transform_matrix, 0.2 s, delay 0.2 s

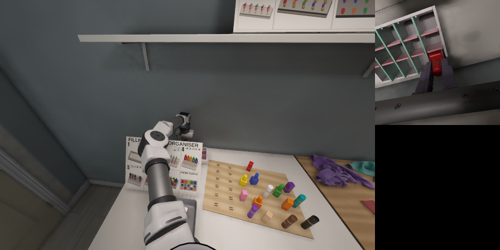R 910 93 87, 1 0 -100, 9 100 0, 17. Base. Camera 257 9 711, 82 8 -57, 10 -99 0
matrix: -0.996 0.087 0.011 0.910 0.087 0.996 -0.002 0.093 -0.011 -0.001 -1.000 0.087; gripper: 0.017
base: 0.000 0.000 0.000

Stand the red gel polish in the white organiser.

matrix: -0.996 0.087 0.011 0.910 0.087 0.996 -0.002 0.093 -0.011 -0.001 -1.000 0.086; gripper: 0.030
